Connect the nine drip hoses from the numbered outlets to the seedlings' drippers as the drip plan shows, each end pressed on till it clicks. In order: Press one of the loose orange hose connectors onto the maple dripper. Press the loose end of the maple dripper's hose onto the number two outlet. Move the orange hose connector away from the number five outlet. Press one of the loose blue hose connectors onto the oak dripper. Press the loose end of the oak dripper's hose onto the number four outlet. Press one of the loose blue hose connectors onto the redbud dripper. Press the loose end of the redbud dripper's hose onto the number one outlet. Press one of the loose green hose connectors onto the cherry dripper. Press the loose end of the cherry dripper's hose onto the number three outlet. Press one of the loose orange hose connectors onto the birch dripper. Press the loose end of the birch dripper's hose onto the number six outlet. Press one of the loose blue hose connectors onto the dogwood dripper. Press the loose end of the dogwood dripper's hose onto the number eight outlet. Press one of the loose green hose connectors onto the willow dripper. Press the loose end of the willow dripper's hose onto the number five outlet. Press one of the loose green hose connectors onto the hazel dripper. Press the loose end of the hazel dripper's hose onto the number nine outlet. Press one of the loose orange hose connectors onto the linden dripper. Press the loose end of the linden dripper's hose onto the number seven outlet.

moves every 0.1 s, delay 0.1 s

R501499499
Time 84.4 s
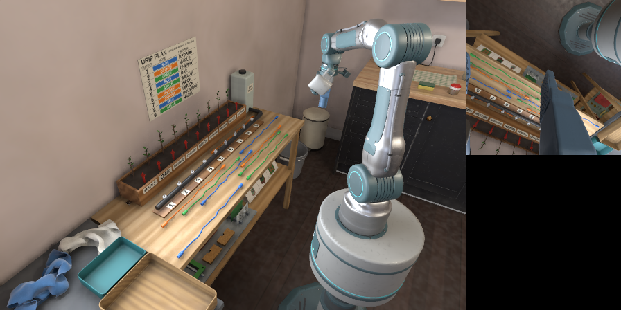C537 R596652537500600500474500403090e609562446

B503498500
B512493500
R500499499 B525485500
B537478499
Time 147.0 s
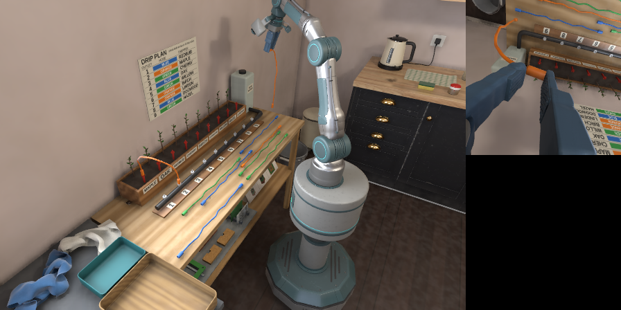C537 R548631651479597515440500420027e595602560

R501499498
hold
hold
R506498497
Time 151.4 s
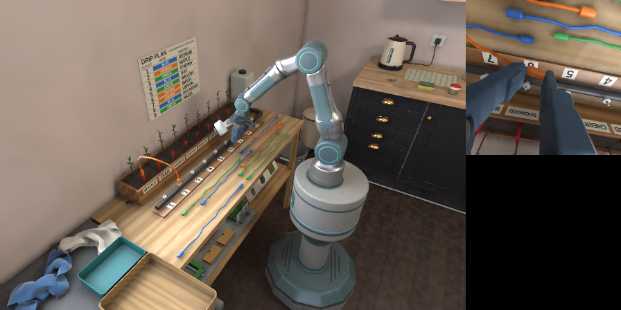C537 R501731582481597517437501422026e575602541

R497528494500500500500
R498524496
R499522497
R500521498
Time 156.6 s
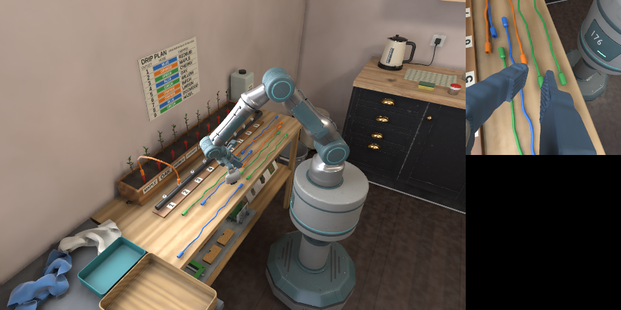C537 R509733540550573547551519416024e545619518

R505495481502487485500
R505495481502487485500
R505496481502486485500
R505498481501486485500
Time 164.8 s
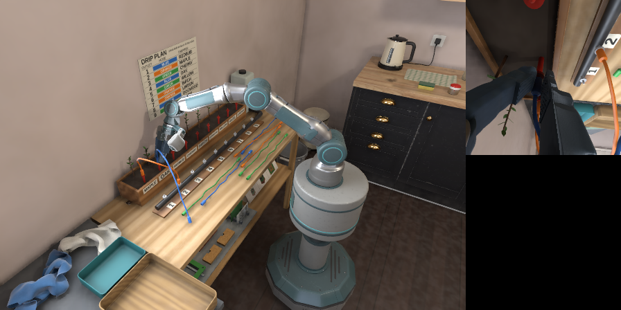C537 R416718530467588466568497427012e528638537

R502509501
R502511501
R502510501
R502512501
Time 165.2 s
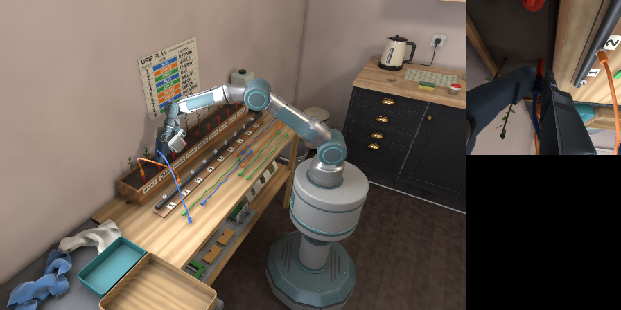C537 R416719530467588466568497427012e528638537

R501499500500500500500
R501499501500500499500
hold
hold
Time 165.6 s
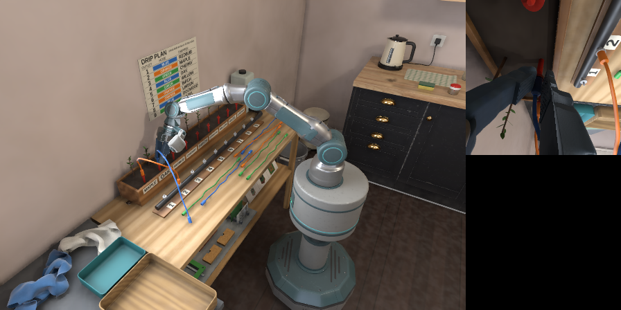C537 R416719530467588466568497427012e528638537

hold
hold
R502498502501500499500
R502497502
hold
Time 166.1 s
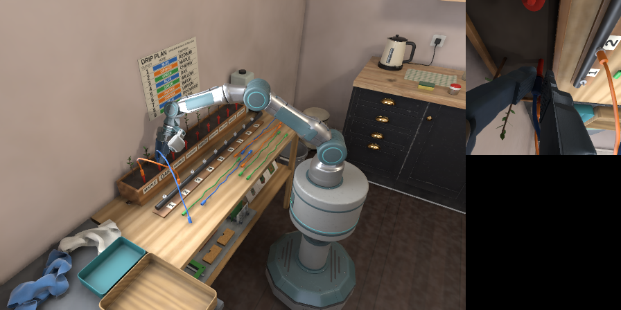C537 R416719530468589466568496427012e528638537

hold
R502497501500500500514
R502497501500500500512
hold
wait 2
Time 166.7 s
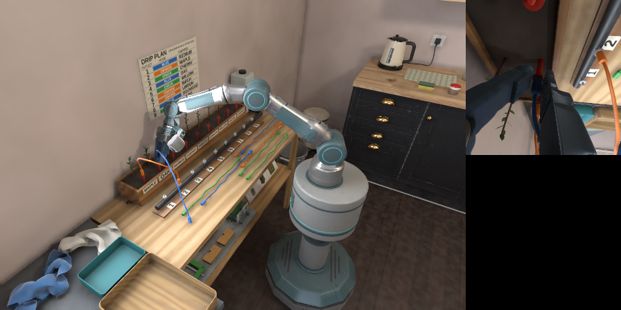C537 R416719530469589466568496427024e528638537

R501498501
R505497504
R511494508
R520492510499501500500
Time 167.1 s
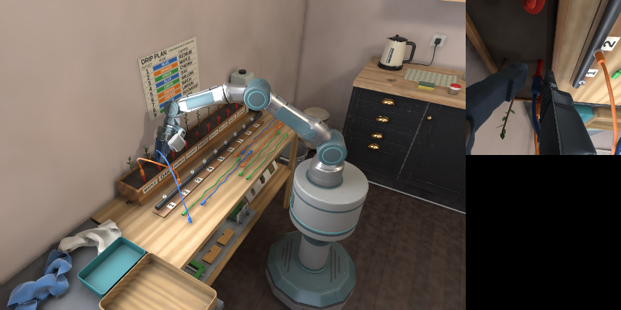C537 R418718532469589466568496427024e529636538

R529490507498503498500
R538491499497506496500
R545492490496509494500
R550493482495511492500
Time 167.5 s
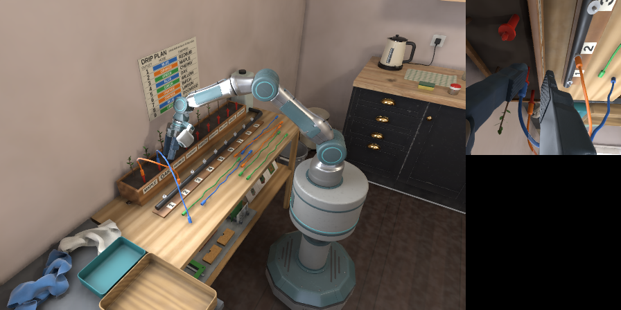C537 R432715532470589465562490422024e539625538

R551494478494512491500
R548497474494513491500
R544501469493513490500
R537506462493513490500
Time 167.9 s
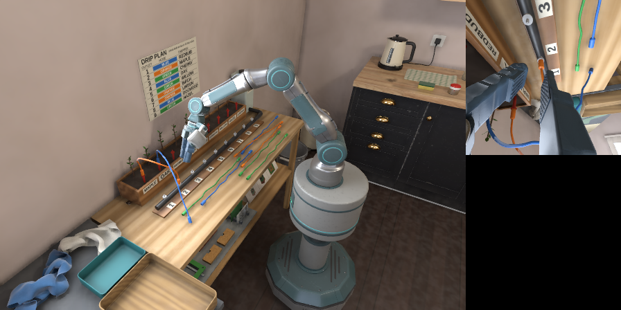C537 R451715521473589462544477413024e552614533

R529511457493513490500
R520515452493512490500
R514518451494512491500
R510519451494512492500
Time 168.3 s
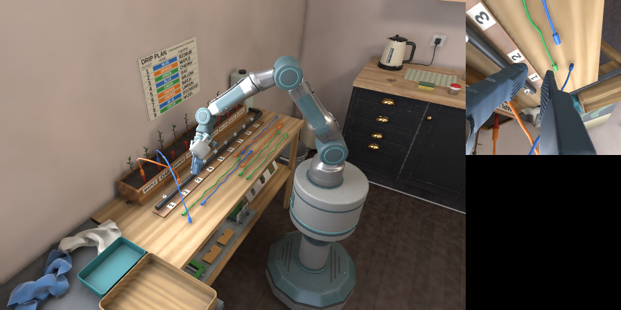C537 R459720505478588459527465410024e554612528

R509519451494512492500
R508519451493512492500
R508520451493512492500
R508521454494511493500
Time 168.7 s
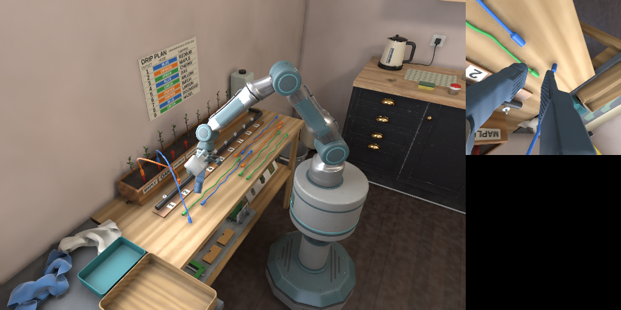C537 R462729482481587455503455411024e550615518

R505522458494510493500
R501523465495509494500
R497523474496508495500
R495521484497506497500
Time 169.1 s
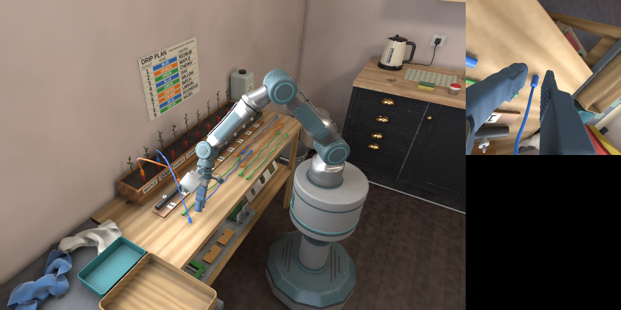C537 R463738468483586452489450414024e546619513

R493519492497504498500
R494513497
R498506500499501500500
hold
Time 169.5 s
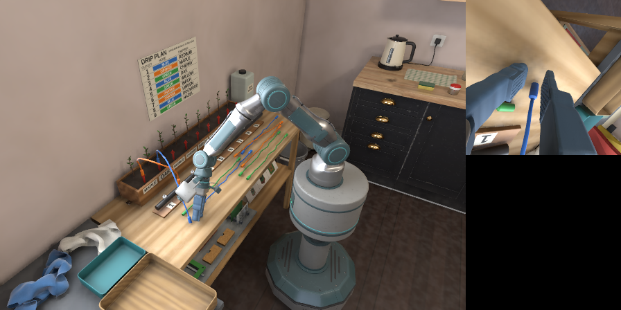C537 R460746465483585450483448417024e539625510

hold
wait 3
R500498500
hold
hold
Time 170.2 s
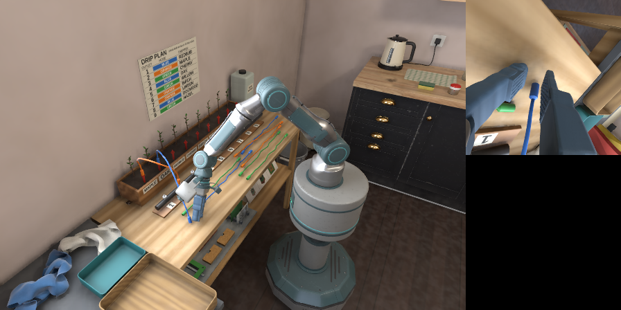C537 R460746465482585450483448417024e539625510

R501498501
hold
R500498501
R496500500501497501500
R492502500501495501494
R489504500501495501500
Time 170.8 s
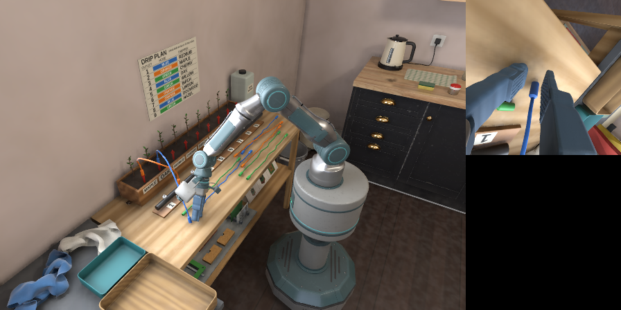C537 R460746465483585450484448416024e539625510

R488504501
R490502500
R493501500500499500500
R496499500
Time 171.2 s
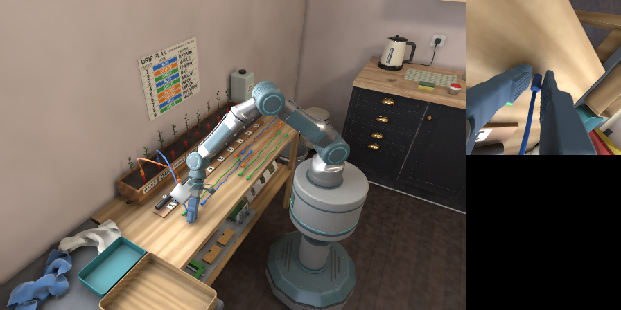C537 R454748464485586451488449415018e535630510

hold
hold
R501498501500501501482
hold
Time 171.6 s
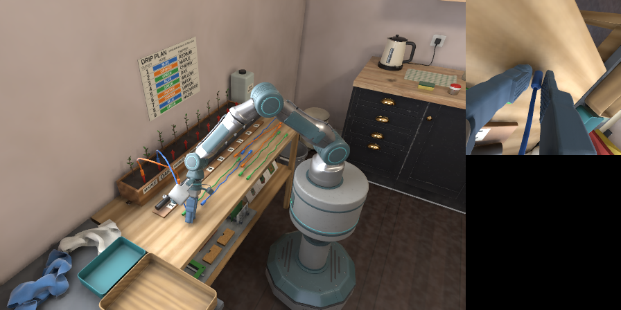C537 R453748464485586450489449415018e534630510

R501499500500500500500
hold
hold
R502498501
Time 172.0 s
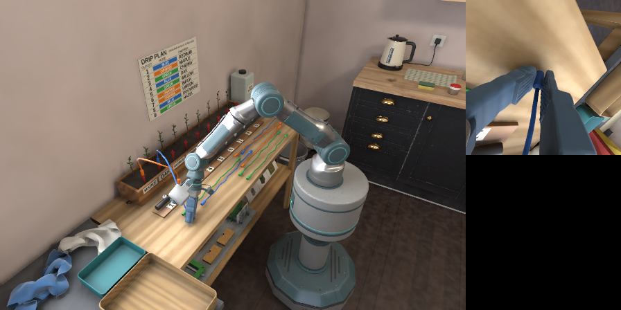C537 R453748464485586451489449415012e534630510

hold
R501498501
hold
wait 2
R501489500
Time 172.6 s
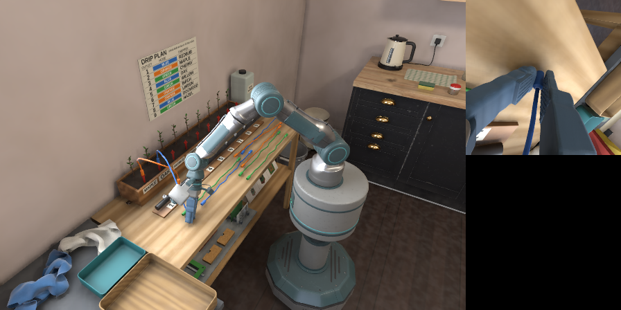C537 R453748464485586451489449415012e534630510

R501477500501499501500
R502462500504496504500
R502453501507493507500
R502447505510490509500
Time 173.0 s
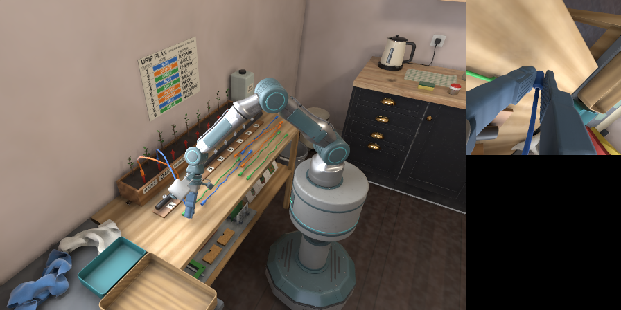C537 R453738464483587453493452413012e538626510

R501446511511489510500
R500448521512489510500
R499451530511489510500
R499455537511490509500
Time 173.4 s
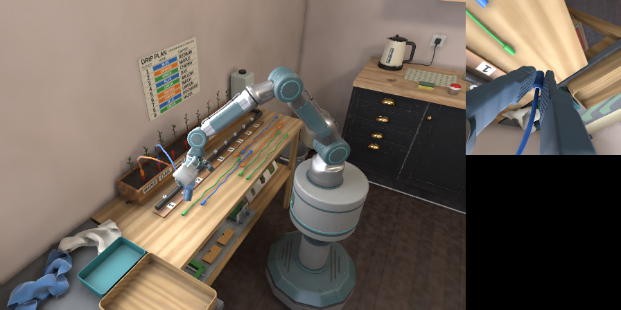C537 R453714472476591465516468406012e553613512

R499458540511490509500
R499460542510491509500
R500462544510491509500
R504467547509492507500
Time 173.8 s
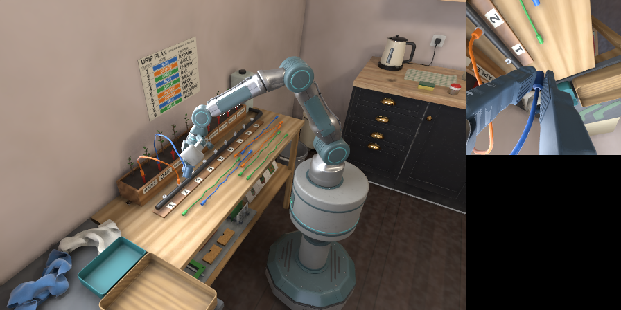C537 R453698489468591475531485406012e562607518

R508474550507494506500
R512484553505496504500
R516492554503497503500
R519499553502499501500
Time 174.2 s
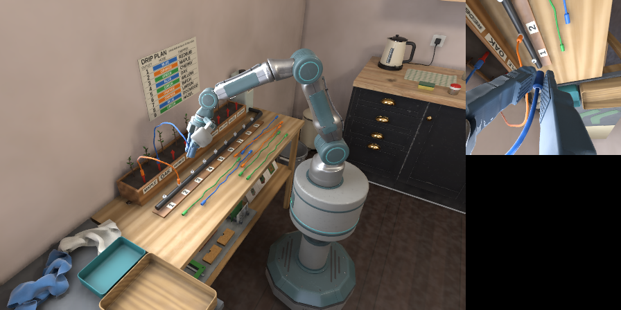C537 R456691507464591479538494408012e569603522

R521504553
R520510552
R517516551
R512524548
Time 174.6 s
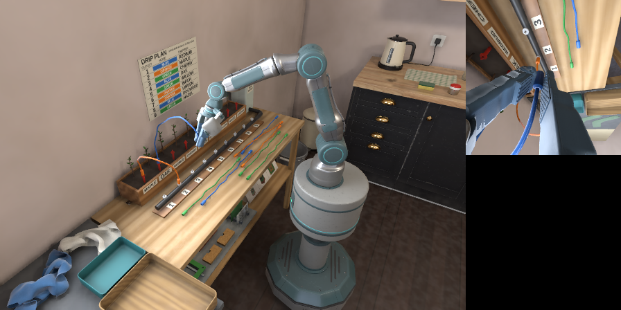C537 R464694528463591479539495408012e575601529

R508531544
R502538539
R498542535
R497543529
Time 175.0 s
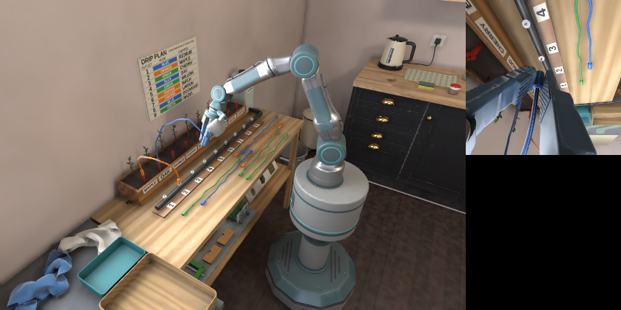C537 R465710548464591479539495408012e568605537

R497541524
R498535517
R499529511
R500523505
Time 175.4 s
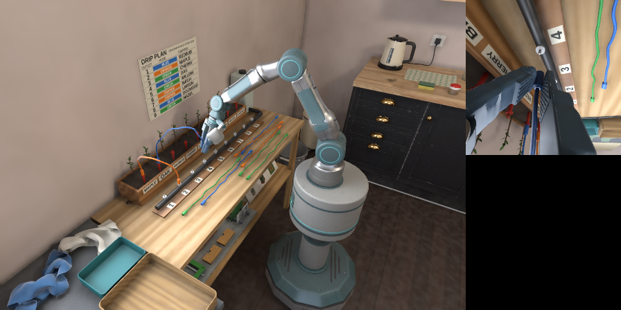C537 R464725556464591479539495408012e560610542

R501519502
R501511501
hold
R501499500
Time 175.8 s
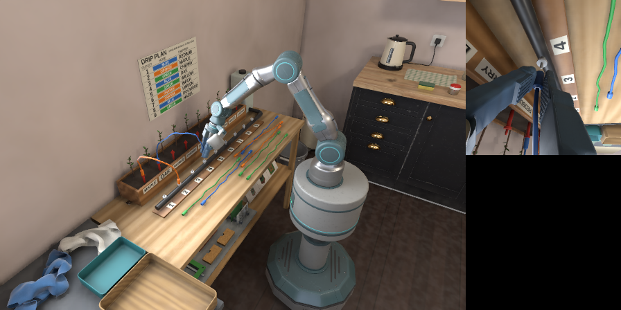C537 R464731556464591480539495408012e557612544

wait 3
R500499499
R500499498
hold
hold
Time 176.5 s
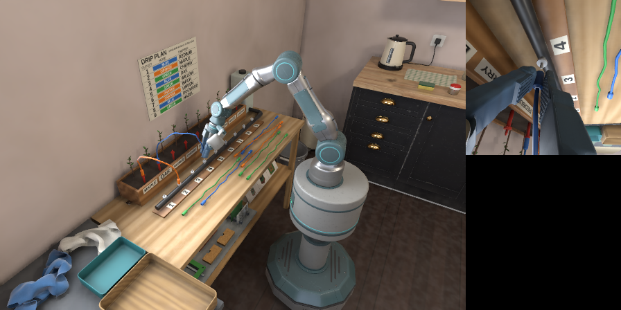C537 R464731556464591480539495408012e557612544

hold
R501500500
R502502500
R502504500
R501504500
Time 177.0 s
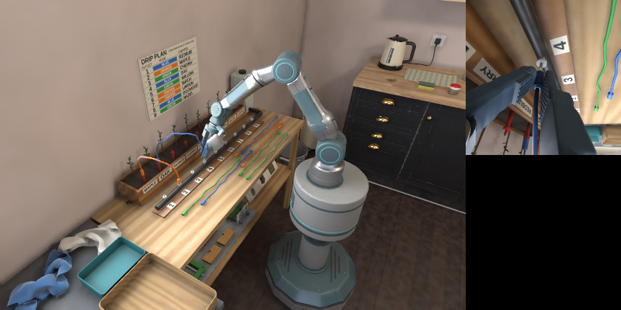C537 R464732556464591480539495408012e556612544

R501504499
R501504499
R501505499
R501505500
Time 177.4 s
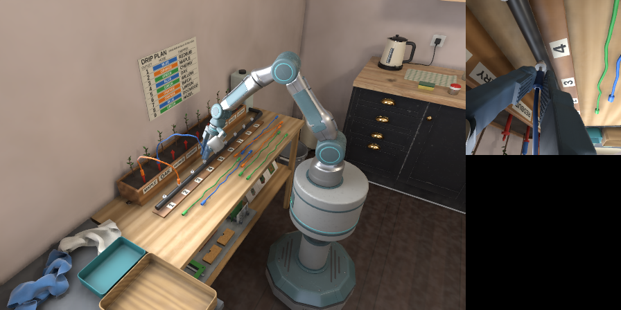C537 R464734556464591480539495408012e556613544

R501505500
R501505500
R501507500
R501507500
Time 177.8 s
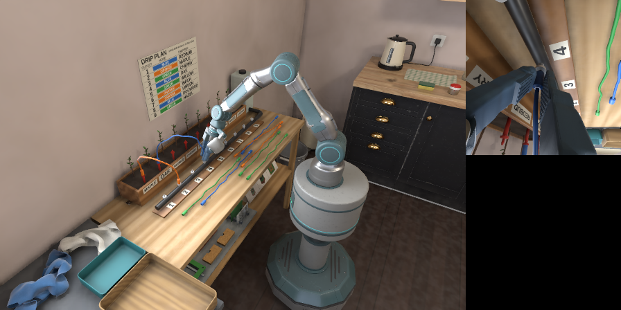C537 R464736556463591480539495408012e554614545

R501509500
R501509500
R501499500500500500500
hold
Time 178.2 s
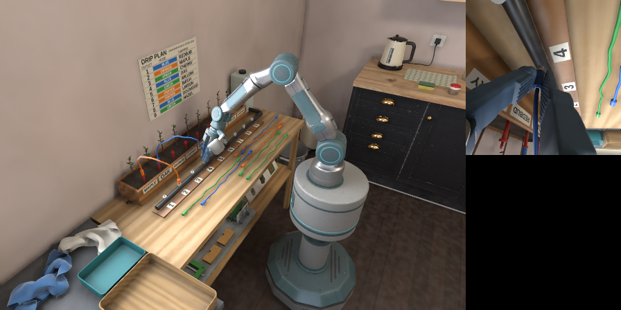C537 R464737556463591480539495408012e554614545

hold
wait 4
R501498500
R501496500
hold
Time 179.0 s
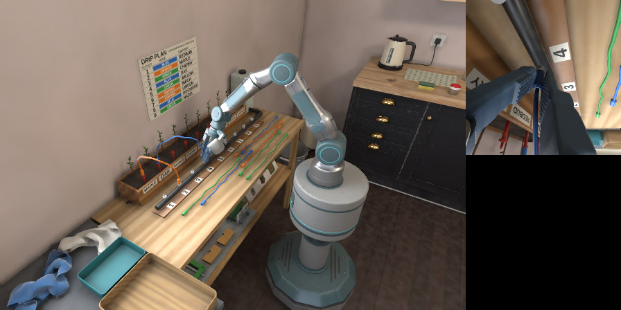C537 R464737556463591480539495408012e554614545

hold
R501498500
hold
hold
hold
R501499500
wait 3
R501499500500500500515
R501499500500500500512
hold
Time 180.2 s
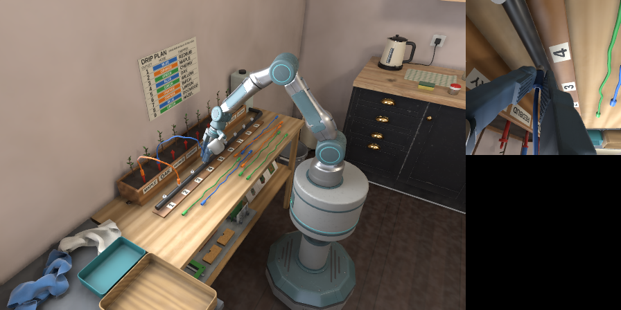C537 R464737556463591480539495408012e554614545

hold
hold
R506496502
R515492505
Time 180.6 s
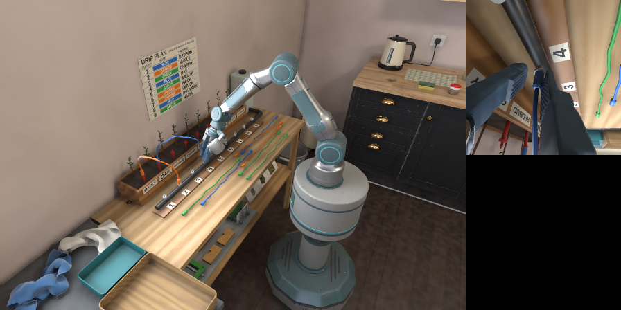C537 R464737556463591480539495408024e554614545

R525490509502499498500
R530491511504497494500
R530495512507495490500
R528498514510493487500
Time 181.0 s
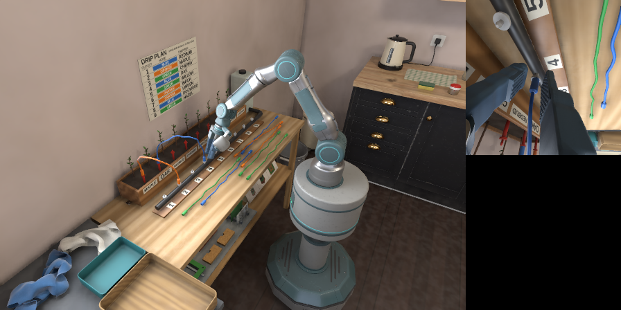C537 R474734560468593482541496409024e561610544

R527499514512492485500
R526499514513492485500
R525498514513493485500
R525498515513493485500
